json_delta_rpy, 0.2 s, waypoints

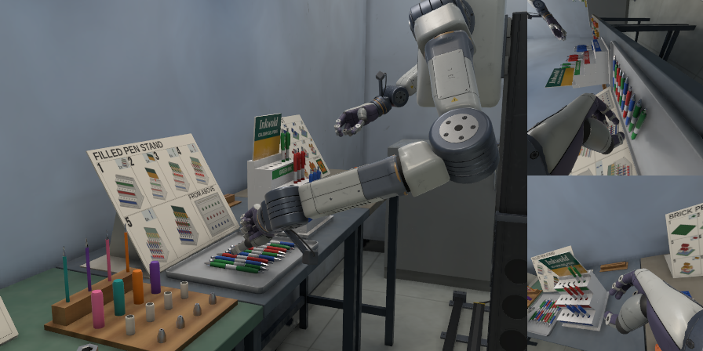R 390 -250 1072, 5 82 -57, 99 -11 -8, 30, tips 15 24 124, 24 69 126, 7 69 125, -10 40 66, -22 39 60. L 437 412 875, 80 0 -59, -4 100 -4, 7, tips 15 -31 124, 16 -62 125, 6 -44 74, -10 -40 66, -21 -40 59. Base. Camera -65 1373 1221, 41 -89 -17, -91 -42 -1

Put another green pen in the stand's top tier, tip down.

{"right": {"position": {"x": -0.6, "y": -0.2, "z": 0.1}, "thumb": {"thumb_x": -0.1, "thumb_y": -0.8, "thumb_z": 0.9}, "middle": {"middle_x": 0.0, "middle_y": 0.1, "middle_z": 0.0}, "ring": {"ring_x": 0.0, "ring_y": 0.1, "ring_z": -0.3}, "little": {"little_x": 0.2, "little_y": -0.1, "little_z": 0.0}}, "left": {"position": {"x": 1.1, "y": 10.1, "z": -6.6}, "rotation": {"roll": 2.4, "pitch": -1.6, "yaw": -2.5}, "thumb": {"thumb_x": 0.0, "thumb_y": -0.5, "thumb_z": 0.0}, "index": {"index_x": -0.3, "index_y": 0.5, "index_z": -0.1}, "middle": {"middle_x": -0.1, "middle_y": -0.1, "middle_z": -0.7}, "ring": {"ring_x": -0.1, "ring_y": 0.1, "ring_z": 0.0}, "little": {"little_x": 0.3, "little_y": 0.0, "little_z": 0.1}}, "base": {"forward": 0.0, "left": -0.1, "turn_left": 0.0}}
